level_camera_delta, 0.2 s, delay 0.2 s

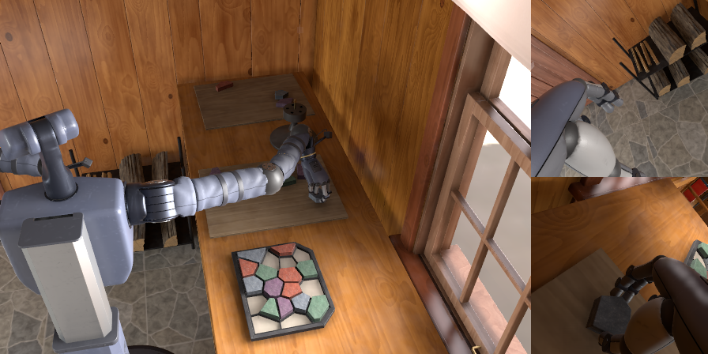R 184 1271 1418, 0 100 0, 50 0 -86, 42, tips 15 16 124, 24 71 125, 6 74 125, -10 40 61, -21 39 55. L -651 1198 1343, 0 100 0, 32 0 -95, 85, tips 15 3 125, 24 -97 125, 6 -97 126, -10 -40 66, -21 -39 59. Base. Camera 2143, 0 64 76, 100 0 0

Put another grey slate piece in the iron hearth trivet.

R478477443500477500485t500514498i499495499m500493498r500501497l500500498 L500500499500500500501t500500500i500500500m500500500r500500500l501500499 B500500500
